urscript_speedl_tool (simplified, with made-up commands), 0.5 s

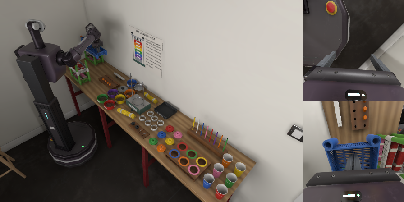R -557 1058 1979, 1 100 1, -73 1 -68, 2. L -1168 1708 1628, 0 100 0, -96 0 26, 110. Base. Camera 2101, 0 66 75, 100 0 0

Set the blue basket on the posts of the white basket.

right: speedl(in_tool([-0.026, 0.222, -0.066, 0.00, 0.00, 0.06]), a=5)
right: rq_move(255)
left: speedl(in_tool([0.000, 0.000, 0.000, 0.00, 0.00, 0.00]), a=5)
left: rq_move(0)
set_base([0.000, 0.000, 0.000])
